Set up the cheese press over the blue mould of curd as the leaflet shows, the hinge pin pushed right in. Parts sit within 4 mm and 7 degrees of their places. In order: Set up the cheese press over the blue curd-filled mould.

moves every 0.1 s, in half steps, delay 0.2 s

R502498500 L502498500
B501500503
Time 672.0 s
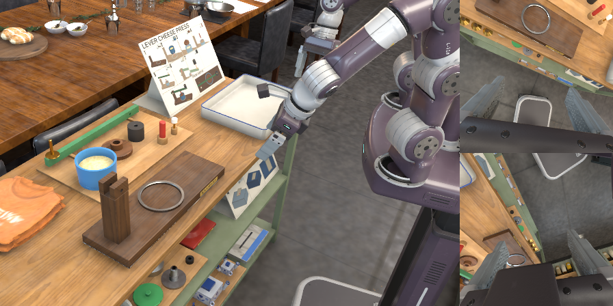C536 R578653564489596475577492436094e641559566 L537654476465590527529483594094e612561472

B504499511
B509498521
B513497532
B517497541
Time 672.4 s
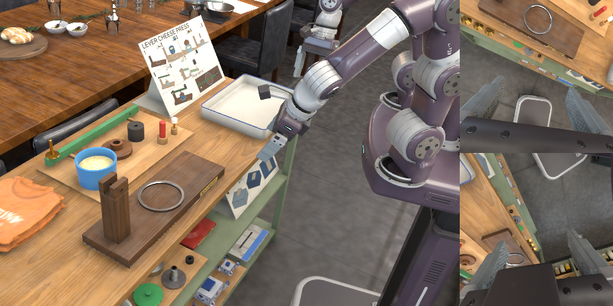C536 R575653562490596475579492439094e638559567 L538654473464590526526483595094e611560471

B521497550
B524496559
B526495566
B529495570
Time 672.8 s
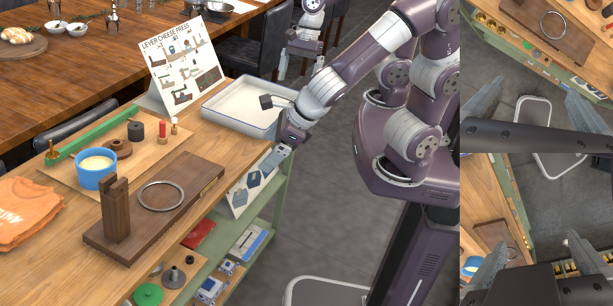C536 R562653555493596473586492449094e627559568 L537654463461590521513483598094e610560470

R500500502 B531496573
B531496577
B532495579
B532495577
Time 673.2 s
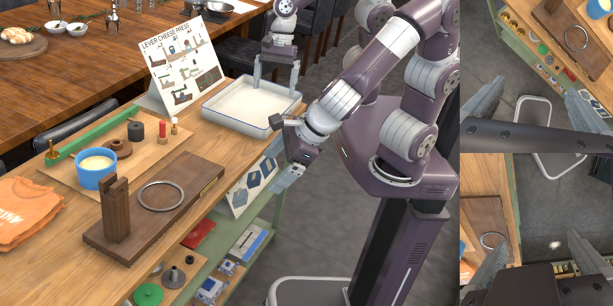C536 R544653540499596473595492470094e604559566 L539654444457590512492483598094e609560468

B530496574
B529496571
B527495567
B525496561
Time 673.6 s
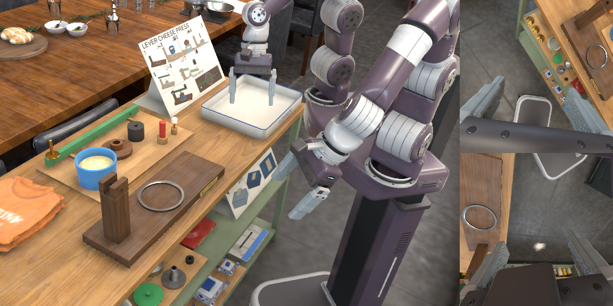C536 R526653517507596473600492495094e575559557 L546654423456590501466483593094e609561464

B522496553
B518497544
B514498534
B510498525
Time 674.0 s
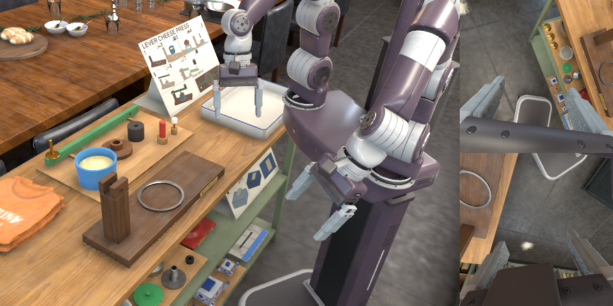C536 R519653501511596475599492510094e563559550 L553654412456590494453483586094e609560462

B505498514
hold
hold
hold
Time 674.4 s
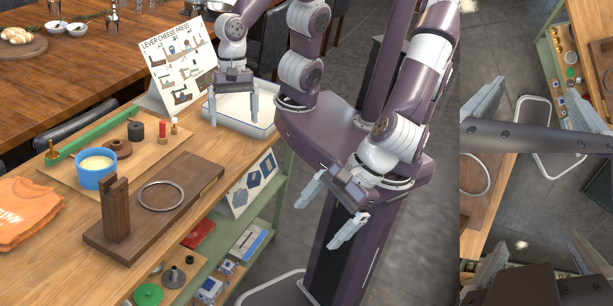C536 R517653495512596476598492517094e556559545 L557654408457590491447483583094e609560461

hold
hold
R482506503501496506500 L504500489491508495500
R463514508502492512500 L512500474478520489500
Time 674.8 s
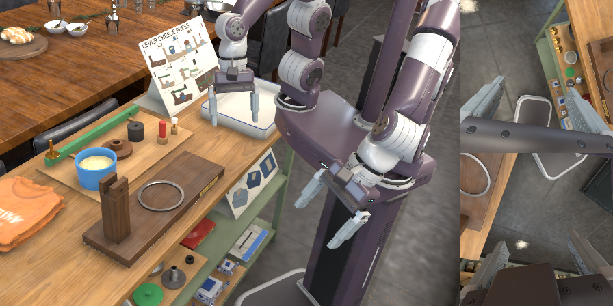C536 R517653495512596475598492517094e556559545 L557654408457590491447483583094e609560461

R437526513503488520500 L518496455465534483500
R416536519504482528500 L519494440454544477500
R402540523505478534500 L518488431447550471500
R399542527507476535493 L513480427445554470500
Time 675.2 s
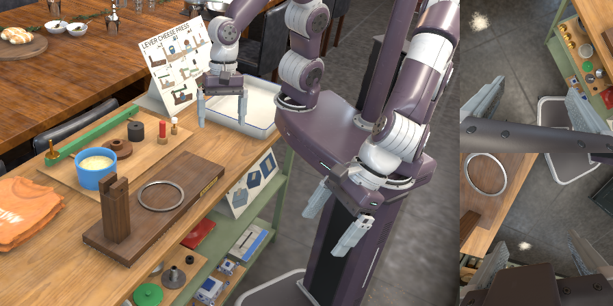C536 R504659498501598478596505526094e550561541 L560654398464591479469510595094e608561460

R398542532509472535500 L507474428445554470500
R398542535511470535493 L504468431445554470500
R400540537512470537500 L496460432445554470500
R403540541514468536492 L488450431445550472500
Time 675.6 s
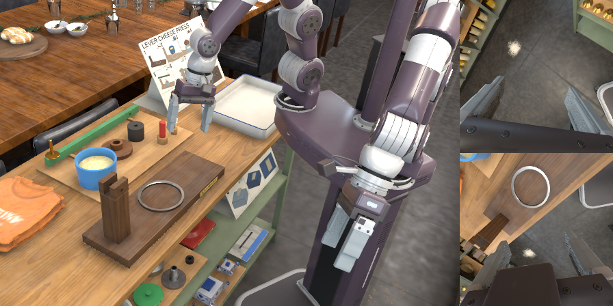C536 R481668504482597483585525547079e538565538 L562649382470585456515550585094e607561458

R405540542516468536500 L475432427441542483500
R407542542514472536491 L462418425436534493500
R419536540509478533500 L466418436441526495500
R430530543509484531500 L474424449448522492500
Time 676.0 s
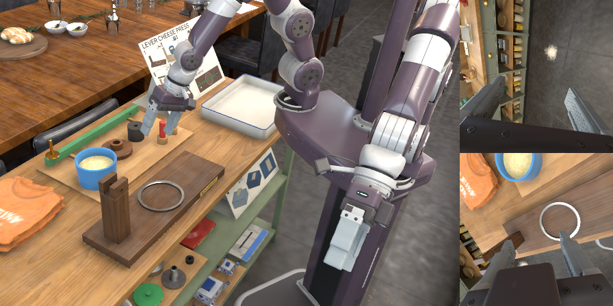C536 R463677512464592485566536566062e528570537 L557638368464568436545572552094e606562457

R432530549511484531490 L478430461449524485500
R428536559517480534500 L472438474447532473500
R425542568522474537488 L465446485446538462500
R432548571530464540500 L458450492445542458500
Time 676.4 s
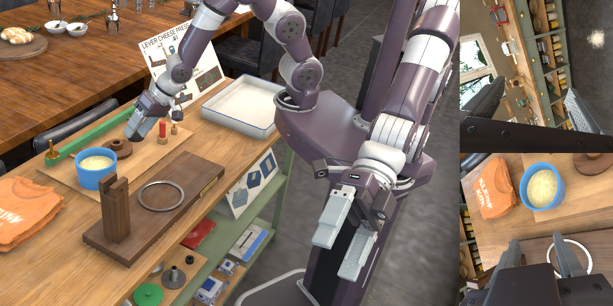C536 R445686523444582486543543579052e514580539 L549621357453541422563578504094e605562455

R442552571537456543500 L455452499445542458500
R458554569539454545500 L456454507443542458500
R475550560537458543500e445578549 L455460513443542458500e497502496
R488534542527470534500 L454464519443540460500e495504491
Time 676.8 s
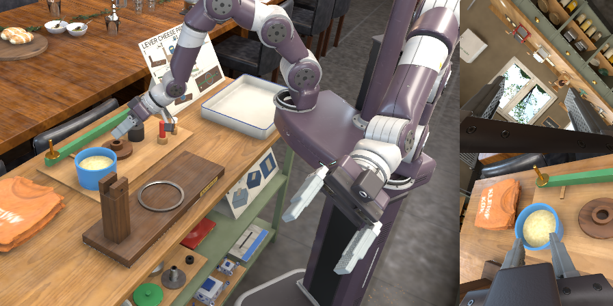C536 R432698538426566484504527596040e501595548 L538611356439526425577544453094e604563453

R498520525517482522500 L453468523441540460500e494502489
R502508512510492511500 L456472529442542462500
R505500503503498504500 L457478535442542464500
R504498499 L460486540442544464500
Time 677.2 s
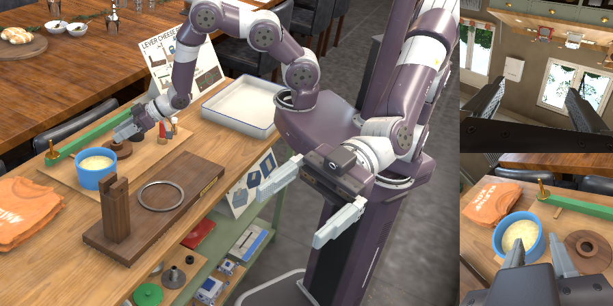C536 R430704544419555481484511598040e495604554 L527604361424516438562493422094e603563451

L460490544440544466500
L463496550441544468500
L468502555441546468500
L474510558441548470500
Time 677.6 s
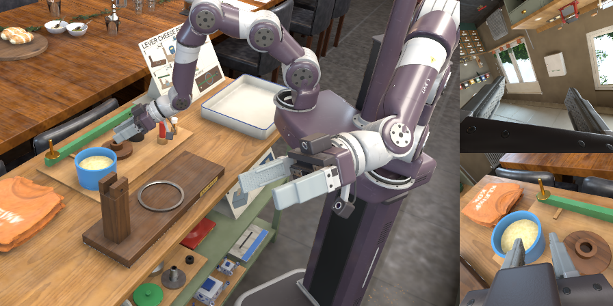C536 R430704544419555480484511598040e495605554 L519602370411514456531448420094e602564449

L480516558441548472500
L487524561441550472500
L493528562442552474500
L501532561444554476500
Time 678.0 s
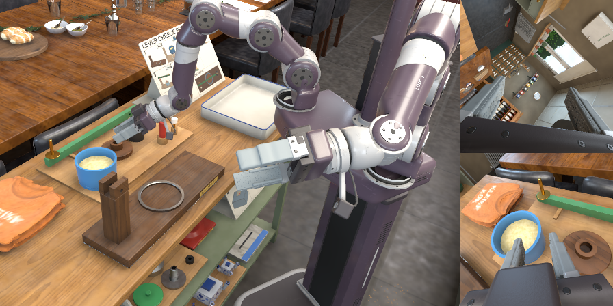C536 R430704544419555481484511598040e495605554 L513605384404523486486412455094e601565447

L511538559444556478500
L521544558446558480500
L528546554448558479500
L536546549453558481500
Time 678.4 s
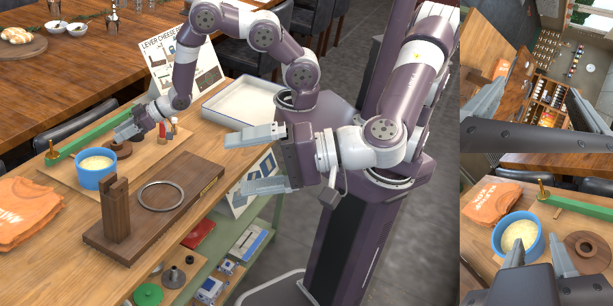C536 R430704544419555481484511598040e495605554 L514614397409539513462408508094e600566445

L539542543459556482500
L535534529472544486500
L525522519482528490500
L513510508493514495500
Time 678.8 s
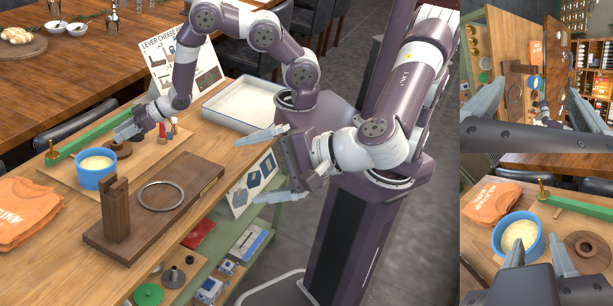C536 R430704544419555480484511598040e495605554 L521622406422555530462421548094e599567444

L507500503
L504498499500500500500
hold
hold
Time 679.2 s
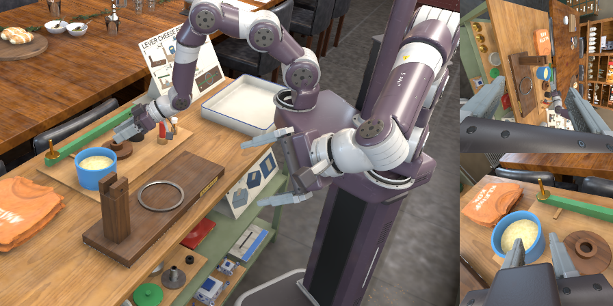C536 R430704544419555481484511598040e495605554 L523625407427559534465425555094e598567443

L502498502
hold
L504498501
R502496502 L504496501
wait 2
R491508497
R479520495
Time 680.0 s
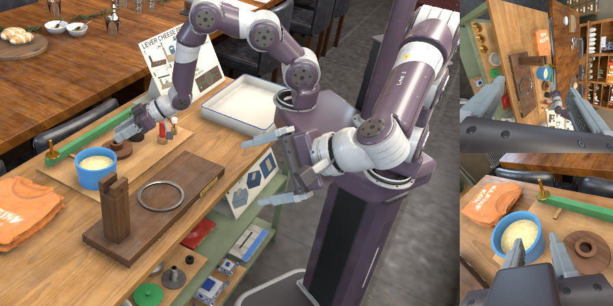C536 R430704544419555480484511598040e495604554 L523624407427559534465425555094e598567443

R462532491 L502500502
R450542487
R446542488
R450536489
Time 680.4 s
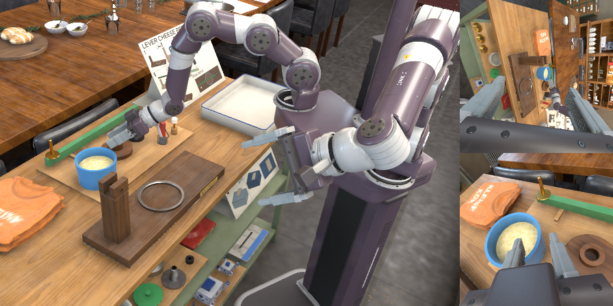C536 R424710543419555480484512598040e493610554 L523624408427559534465425555094e598567443

R465524493
R477514495
R490504498
hold
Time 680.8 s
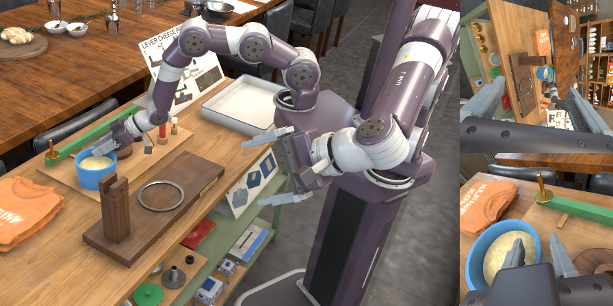C536 R414718541419555480484511598040e489621552 L523624408427559534465425555094e599567444

hold
R502498502500500502460
hold
hold
hold
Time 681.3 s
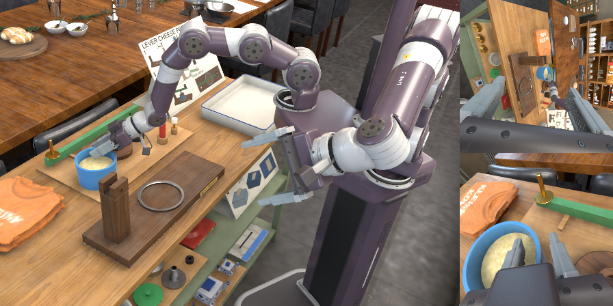C536 R413718541418554481484511598018e488622552 L523624408427559534465425555094e599567444

R502498500
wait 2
R504480499
R508460499
R525444490
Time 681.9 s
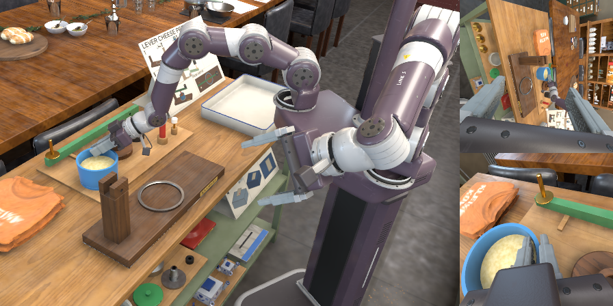C536 R413717541419555481484511598014e489621551 L523625408427559534465425555094e599567444

R547442479498498500500
R570450469
R583462463496498503500
R591474460498496502500
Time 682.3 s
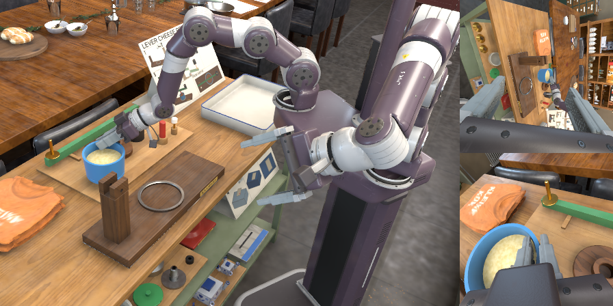C536 R423707537419556480483511598014e493609549 L523624408427559534465425555094e599567444

R591480460498494502500
R591488460498494502500
R593496460498492502500
R591502460498492502500
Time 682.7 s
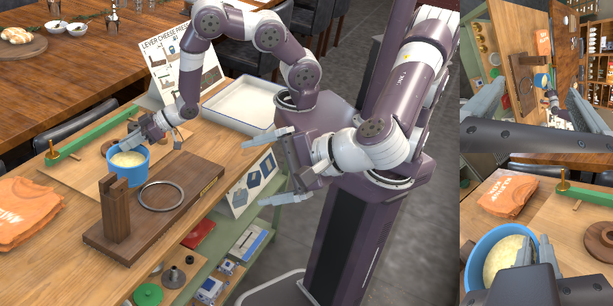C536 R443703528419555477480511597014e498602542 L523624408427559534465425555094e599567444

R587506461496492501500
R570508469498494500500
R549506478
R527502488498498500500
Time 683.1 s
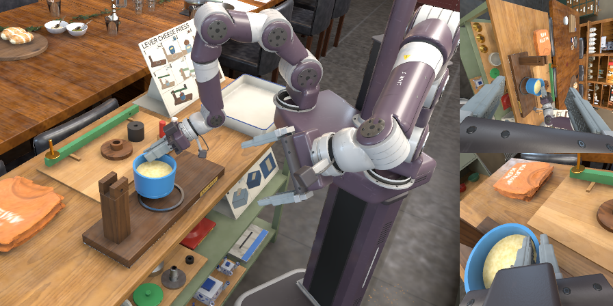C536 R459705520420554473475511596014e501604535 L523624408427559534465425555094e599567444

hold
hold
R500496502496500501500
hold
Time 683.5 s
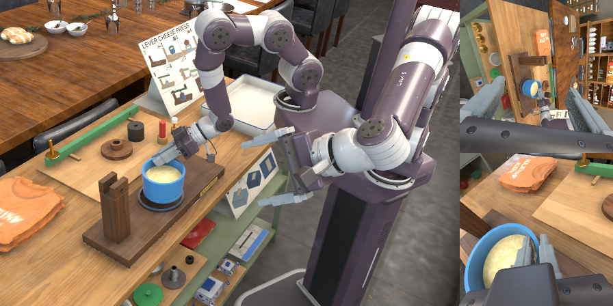C536 R464706518421554472474510596014e502606531 L523624407427559534465425555094e599567443

hold
R499500496495500497500
R497506492493500495500
R497510494493500497500
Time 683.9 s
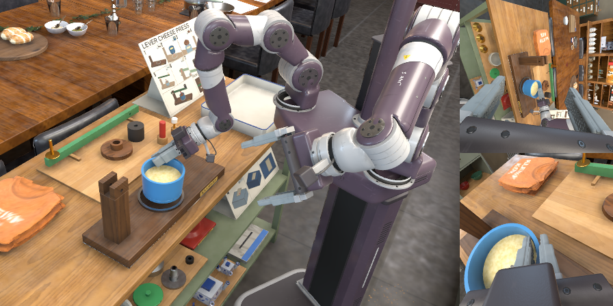C536 R463706517421554472474512596014e501606531 L523624407427559534465425555094e599567444

R499514496493500497500
R500514498
R502512502
R504504501
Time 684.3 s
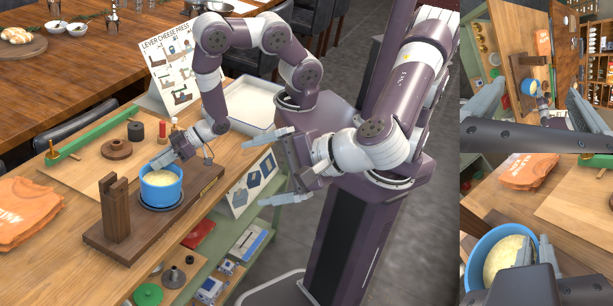C536 R462710516422555470474515595014e500610531 L523624407427559534465425555094e599567444

hold
hold
hold
R502504500498500498500
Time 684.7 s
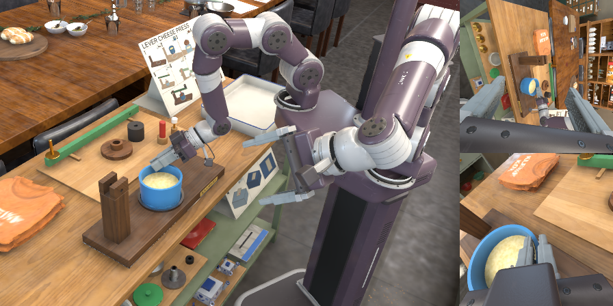C536 R463710517421554470474515595010e500610531 L524624408427559534465424555094e598567443

R502498500500500500524e494500499 Le500502500
R502496502
hold
hold
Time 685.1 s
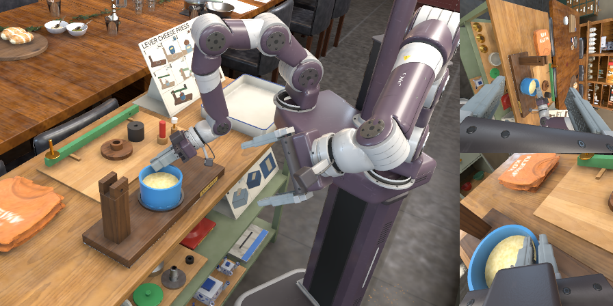C536 R462709517421554470474515595034e499609531 L523625407427559534465424555094e598567443

R504496501
R502482502
R500464502
R497440509
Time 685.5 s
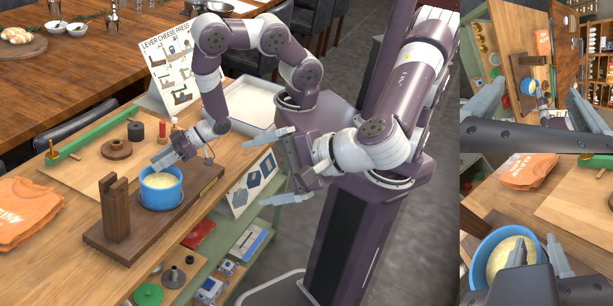C536 R463708517421554470474515595034e500608531 L524624407427559534465424555094e599567443

R493430521500502500515
R478462554504512501500
R462506585508522501516
R454532596508526501500
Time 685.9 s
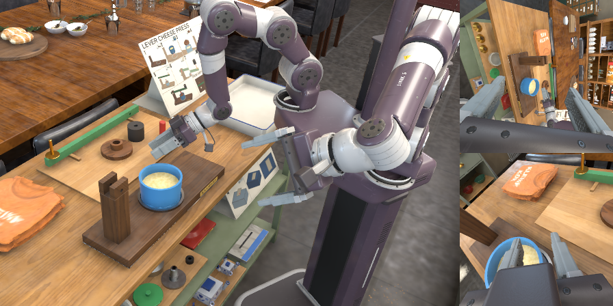C536 R460697523420554474478514596049e504596537 L524624407427559534465424555094e599567443

R456544596510524500507
R458546595510522500500
R460544595510522500500
R463542592508520499500
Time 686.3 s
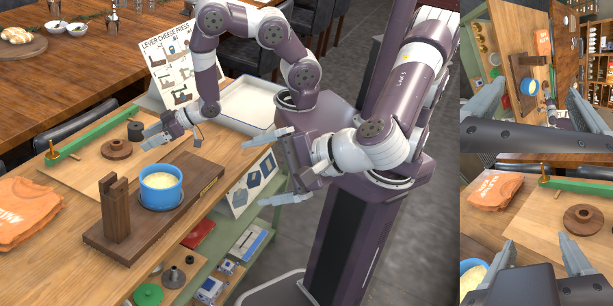C536 R450705543417555492495507600068e498604548 L523625407427559534465425555094e598567443

R466540586508518499500
R473530565508514499500
R484520543506510499500
R495510521
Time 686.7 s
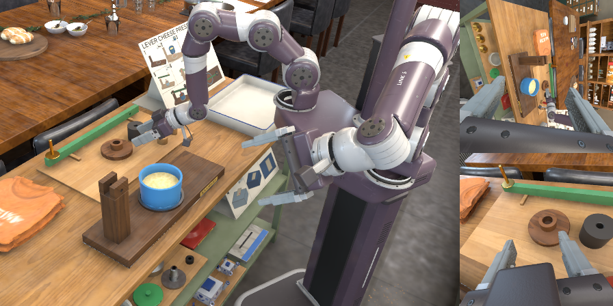C536 R443714561417556505507501600068e494612557 L523624408427559534465425555094e599567443

R501502506
hold
hold
R490506501
